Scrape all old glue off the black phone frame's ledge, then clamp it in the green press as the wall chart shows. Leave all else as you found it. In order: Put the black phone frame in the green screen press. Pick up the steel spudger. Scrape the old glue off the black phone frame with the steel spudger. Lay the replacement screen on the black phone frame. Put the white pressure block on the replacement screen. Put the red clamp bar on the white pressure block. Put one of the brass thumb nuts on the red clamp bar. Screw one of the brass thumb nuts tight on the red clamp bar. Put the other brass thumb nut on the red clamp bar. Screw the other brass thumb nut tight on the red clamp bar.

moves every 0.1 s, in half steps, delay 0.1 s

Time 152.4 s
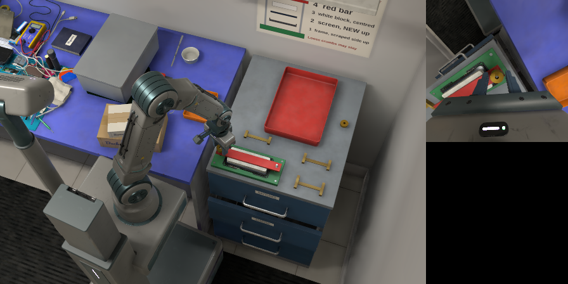C559 R485907485500600500434500575038e447777452

R500502500500388500500
R500502498500388498500
R500502500500388498500
R500502500500388500500
R500502500500388500500
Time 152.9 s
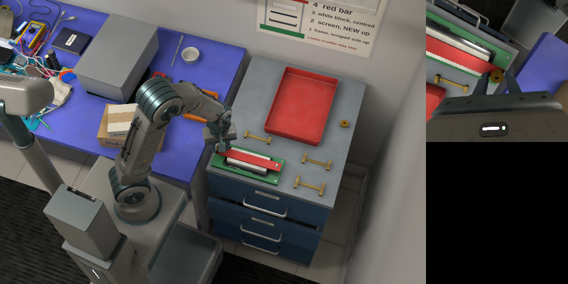C559 R485907485500600500404500471038e450777448

R500502500500388500500e518504472
R500502500500388498500
R502502500500390498500
R500502500500390500500
R500502500500388500500
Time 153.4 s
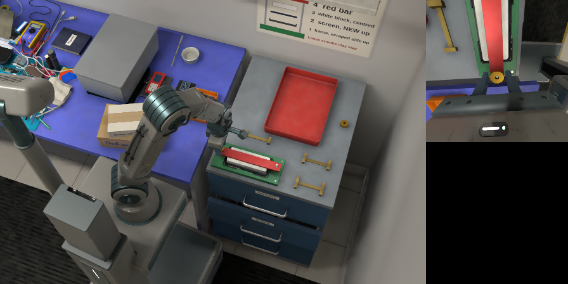C559 R485907485500600500477500403038e455778442

R500502500500388500500e526510464
R500502500500388500500
R502502500502396500500
R500502500502436500500
R498502500500476500500
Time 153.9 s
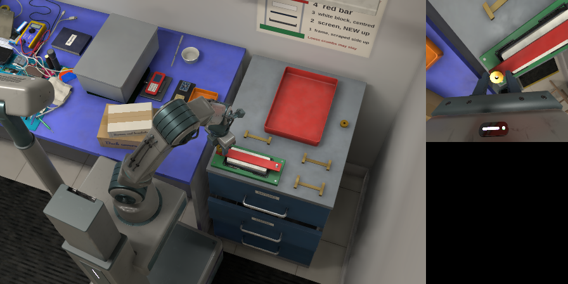C559 R485907485500600500571500430038e462782433

hold
R500502502500502500462
hold
hold
hold
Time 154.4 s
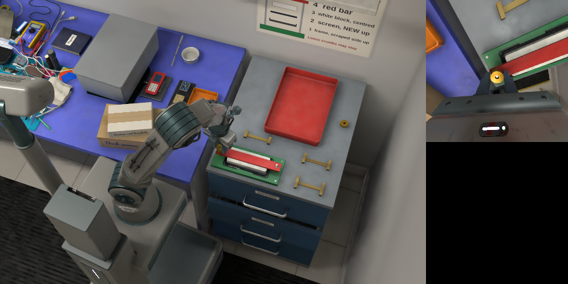C559 R485907485499600500578500438029e463782432

R500502500500508500500
R500502500500546500500
R500502500500586500500
R500502500500608500500
R500502500500612500500
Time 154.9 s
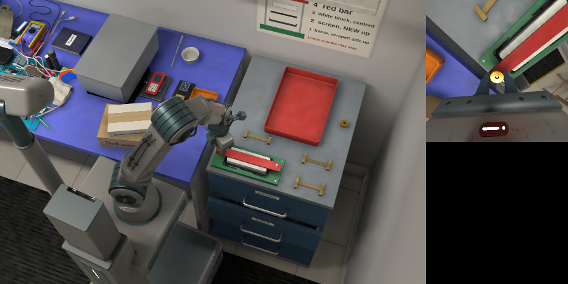C559 R485907485500600500545500411029e460781435

R500502500500612502500
R500502500500612502500
R500504500500612502500
R500504500500612500500
R500504500500610500500
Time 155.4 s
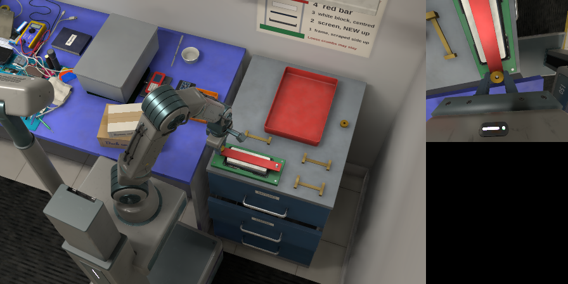C559 R485907485500600500445500417029e454778443

R500504500500610502500
R500504500500612502500
R500504500500612502500
R500504500500612502500
R500504500500612502500
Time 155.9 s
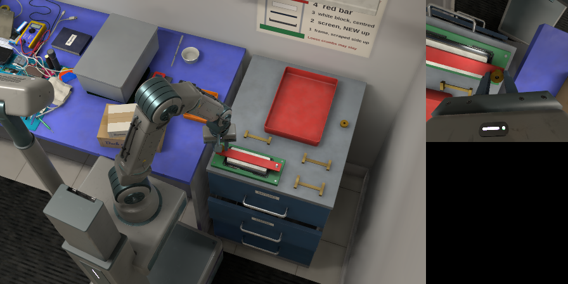C559 R485907485500600500400500505029e450777448

R500504500500612502500
R500504500502612502500
R500504500502612502500
R500504500502612502500
R500504500502612502500e494498510
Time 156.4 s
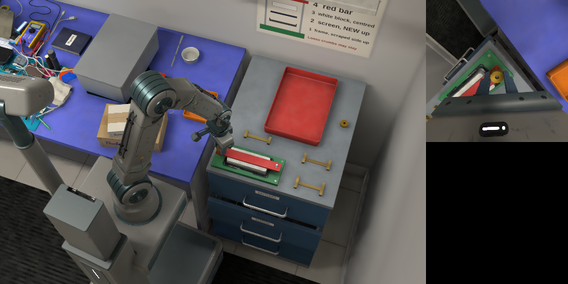C559 R485907485500600500445501584029e446777453

R500504500502612502500
R500504500502612502500
R500504500502612500500
R500504500502612500500
R500504500502612500500
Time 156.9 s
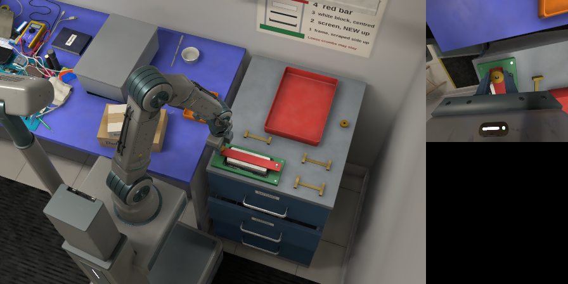C559 R485907485500600499554501584029e443777457

R500504500502612500500
R500504500502612500500
R500504500500612500500
R500504500500612500500e490502512
R500504500500612500500
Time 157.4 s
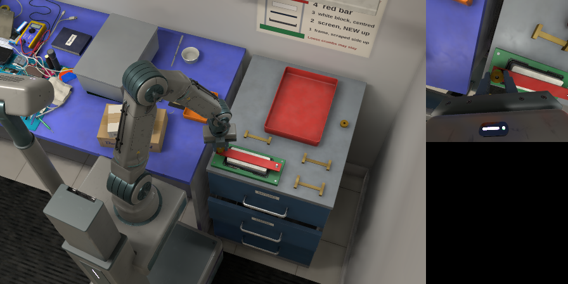C559 R485907485499600500600501496029e440777462

R500504498500612500500
R500504498500610500500
R500504498500604500500
R500504498500566500500
hold
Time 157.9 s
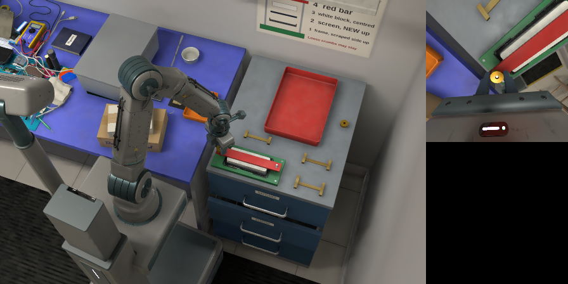C559 R485907485500600500552500414029e436778467

hold
R500504500500500500500
hold
hold
R500504500500498500510
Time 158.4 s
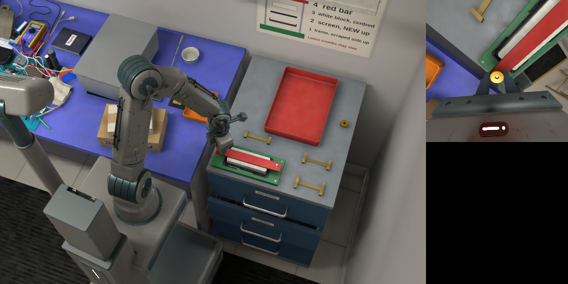C559 R485907485500600500548500412029e436779468

R500504498500498500509
hold
hold
R500502502500492500500
R500502502500452500500
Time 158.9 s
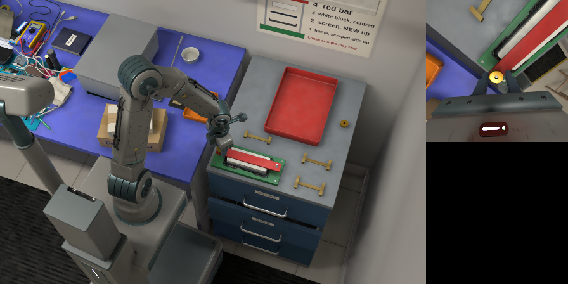C559 R485907485500600500549500413038e436779468

R500502500500412500500
R500502500500392500500
R500502500500388500500
R500502500500388500500
R500502500500388500500
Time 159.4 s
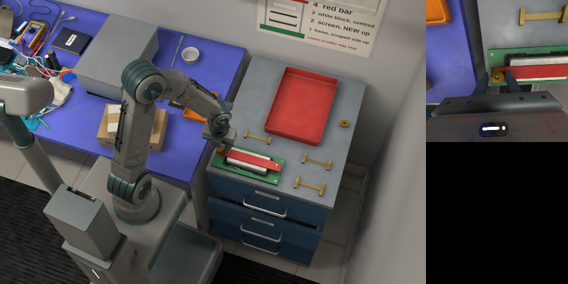C559 R485907485500600500598500479038e439778464

R500502500500388500500
R500502500500388500500
R500502500500388500500
R500502500500388500500
R500502500500388500500
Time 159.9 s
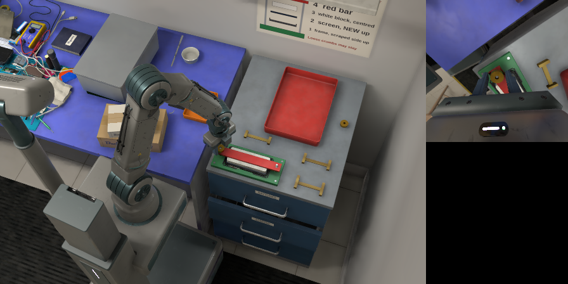C559 R485907485500600500575500567038e442777459

R500502500500388500500
R500502500500390500500
R500502500500390500500
R500502500500388500500
R500502500500388500500
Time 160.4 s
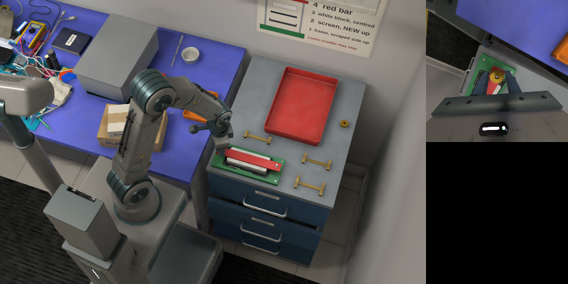C559 R485907485500600500470500595038e445777455

R500502500500388500500
R500502500500388500500
R500502500500388498500
R500502500500388498500
R500502498500388500500
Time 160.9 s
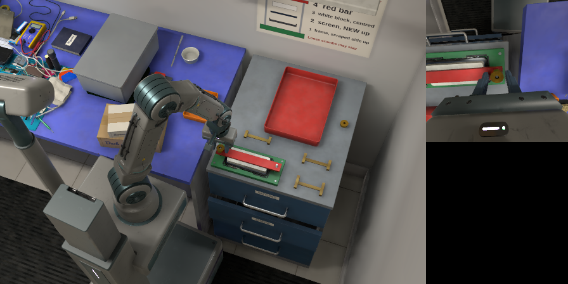C559 R485907485500600500402500522038e449777451

R500502500500388500500
R500502500500388500500
R500502500500388498500
R502502500500390498500e518504474
R500502500500390500500
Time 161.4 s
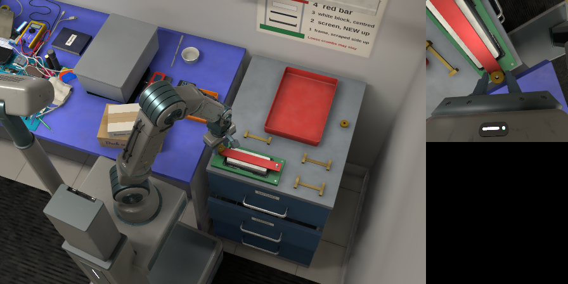C559 R485907485500600500432500427038e452778446

R500502500500388500500
R500502500500388500500
R500500500500388498500
R500502500500388498500
R500502500500388500500
